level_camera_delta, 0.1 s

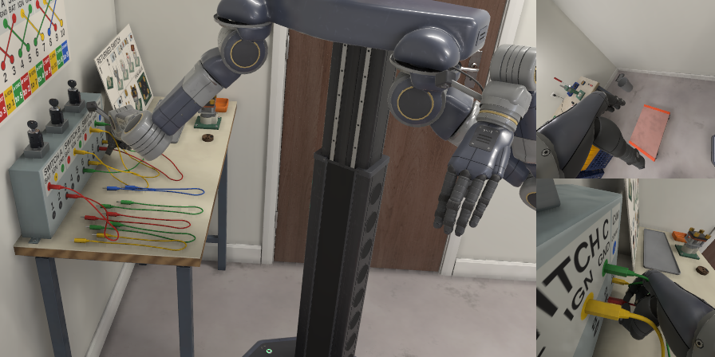R -456 846 1592, -45 89 9, 19 0 98, 0, tips 16 38 106, 19 53 108, 6 45 63, -10 43 56, -22 42 51. L 322 480 766, 0 100 0, 58 0 81, 96, tips 15 12 123, 21 -106 124, 4 -106 125, -13 -107 122, -28 -104 102. Base. Camera 885, 2 50 87, 100 -5 0

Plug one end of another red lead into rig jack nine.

R489498498500499501501t503511494i503488493m500500500r500500500l500500500 L499500500500500500500 B500500500
